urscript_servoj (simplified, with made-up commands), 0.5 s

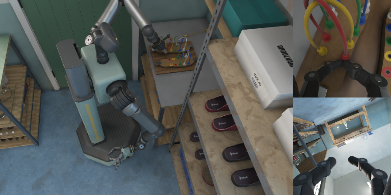R joints 37 29 -136 69 -70 41 -126, -78 -311 412, -99 9 -7, -11 -95 30, 22, tips 0 -21 145, 23 103 129, 0 19 147, -23 103 129. L joints 136 23 -125 124 -65 -6 -88, 557 139 831, 56 10 -82, 0 -99 -12, 0, tips 0 10 142, 23 -100 131, 0 -6 145, -23 -99 133. Torso joints 479. Base. Camera -141 -899 2089, 26 47 -84, 90 -42 4
right: servoj([0.6402, 0.5090, -2.3733, 1.2056, -1.2158, 0.7080, -2.1994])
right: rq_move(210)
right: set_thumb([0.000, -0.021, 0.145])
right: set_index([0.023, 0.103, 0.129])
right: set_middle([0.000, 0.019, 0.147])
right: set_ring([-0.023, 0.103, 0.129])
left: servoj([2.3714, 0.4037, -2.1737, 2.1611, -1.1310, -0.1129, -1.5327])
left: rq_move(255)
left: set_thumb([0.000, 0.010, 0.142])
left: set_index([0.023, -0.100, 0.131])
left: set_middle([0.000, -0.006, 0.145])
left: set_ring([-0.023, -0.099, 0.133])
set_torso([0.479])
set_base([0.000, 0.000, 0.0000])

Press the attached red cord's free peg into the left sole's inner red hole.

right: set_middle([0.000, 0.019, 0.146])
left: servoj([2.3812, 0.4061, -2.1661, 2.1588, -1.1368, -0.0975, -1.5372])
left: rq_move(205)
left: set_thumb([0.000, 0.022, 0.145])
left: set_index([0.023, -0.103, 0.129])
left: set_middle([0.000, -0.020, 0.146])
left: set_ring([-0.023, -0.101, 0.130])
